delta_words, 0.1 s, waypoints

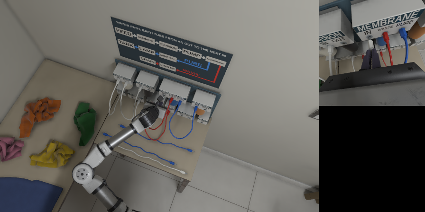R -6 1263 573, 27 69 67, 93 0 -37, 4. Base. Camera 1535, -1 91 40, 100 1 0

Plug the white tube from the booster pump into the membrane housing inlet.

R right 6 away 15 tipaway 1 close 4 B500500500
